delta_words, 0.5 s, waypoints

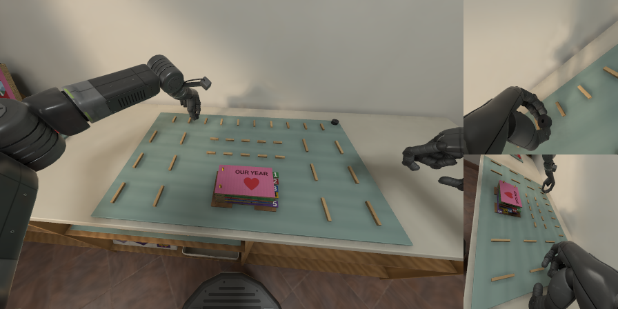R 402 273 179, 0 100 0, -71 0 70, 18, tips 17 23 106, 17 70 108, 6 43 74, -10 40 66, -21 39 60. L -149 362 530, 0 100 0, -11 0 -99, 19, tips 15 -30 124, 23 -65 125, 6 -63 125, -10 -42 57, -22 -42 51. Base. Head 0 36. Camera 420, 0 75 66, 100 0 0

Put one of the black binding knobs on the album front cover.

R right 0 open 1t500500500i500500500m500500500r500500499l500500500 L right 52 up 33 near 116 cw 4 close 15t501488496i499506498m500508497r500500500l501501501 B500500500
